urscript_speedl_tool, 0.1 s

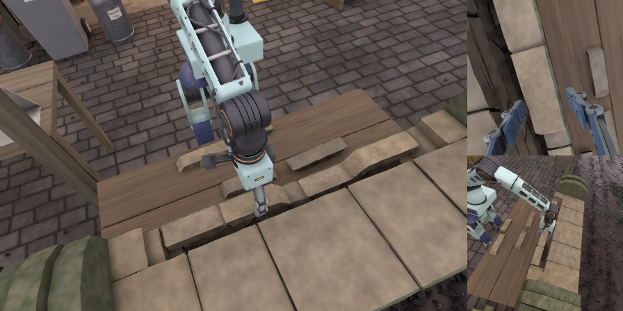R -11 605 305, 1 100 -1, -36 2 93, 72. Base. Camera 919, -8 81 58, 100 10 0

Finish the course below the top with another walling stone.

speedl(in_tool([-0.081, 0.124, -0.082, -0.03, 0.02, 0.00]), a=5)
rq_move(123)
set_base([0.000, 0.000, 0.00])
